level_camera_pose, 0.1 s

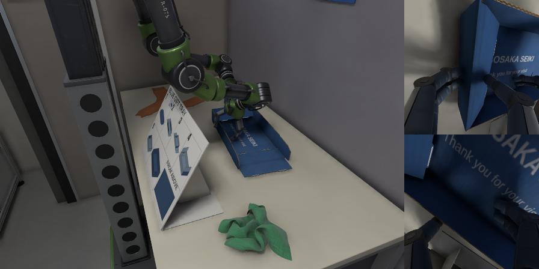R 77 590 964, -32 94 10, 77 32 -55, 75, tips 0 -47 146, 12 45 146, -12 45 147. L 123 577 1125, 10 92 -38, 20 -39 -90, 34, tips 0 29 146, 12 -22 147, -12 -22 147. Base. Camera 625, -2 53 85, 100 4 0
R519647491468594510577532445075t500500500i500500500m500500500 L531644531510592462520461410034t500500500i500500500m500500500 B500500500

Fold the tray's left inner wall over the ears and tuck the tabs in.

R520649491467594509577533445086i500521498 L531645531508596472521471407029t500496499i500502499m500503499
